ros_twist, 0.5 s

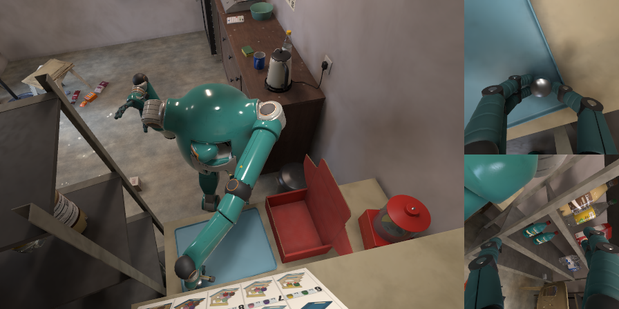R 1 -375 301, 97 5 -23, 22 -47 86, 126, tips 0 -75 146, 12 74 147, -12 74 147. L 585 -33 24, 1 0 -100, 99 -17 1, 28, tips 0 23 146, 12 -21 147, -12 -22 147. Base. Camera 764 181 1132, -58 -9 -81, -8 100 -6

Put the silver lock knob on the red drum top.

right_twist: {linear: {x: 0.000, y: 0.000, z: 0.000}, angular: {x: 0.00, y: 0.00, z: 0.00}}
right_gripper: {position: 0.126}
right_thumb: {thumb_x: 0.000, thumb_y: 0.000, thumb_z: 0.000}
right_index: {index_x: 0.000, index_y: 0.000, index_z: 0.000}
right_middle: {middle_x: 0.000, middle_y: 0.000, middle_z: 0.000}
left_twist: {linear: {x: 0.000, y: 0.000, z: 0.000}, angular: {x: 0.00, y: 0.00, z: 0.00}}
left_gripper: {position: 0.010}
left_thumb: {thumb_x: 0.000, thumb_y: -0.037, thumb_z: -0.011}
left_index: {index_x: 0.000, index_y: 0.031, index_z: -0.007}
left_middle: {middle_x: 0.000, middle_y: 0.032, middle_z: -0.007}
cmd_vel: {linear: {x: 0.000, y: 0.000}, angular: {z: 0.000}}
